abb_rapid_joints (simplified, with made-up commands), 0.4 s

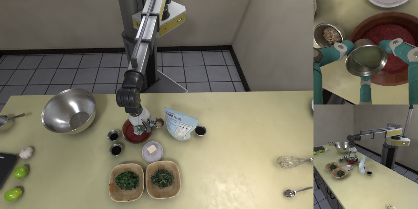R joints 53 191 167 9 -93 80, 551 -606 71, 9 13 -99, -67 -73 -16, 44, tips 0 -29 146, 26 15 146, -27 15 146. Torso joints 744. Camera 855 -802 787, -41 38 -83, 71 71 -2
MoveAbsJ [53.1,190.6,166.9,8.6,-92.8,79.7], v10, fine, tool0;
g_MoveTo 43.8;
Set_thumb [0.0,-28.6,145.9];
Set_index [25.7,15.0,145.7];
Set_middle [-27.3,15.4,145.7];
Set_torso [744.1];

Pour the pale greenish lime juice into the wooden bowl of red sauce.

MoveAbsJ [57.1,191.3,167.8,22.1,-92.3,88.7], v150, fine, tool0;
g_MoveTo 28.9;
Set_thumb [0.0,-20.7,143.2];
Set_index [18.2,10.5,142.8];
Set_middle [-18.0,8.4,142.0];
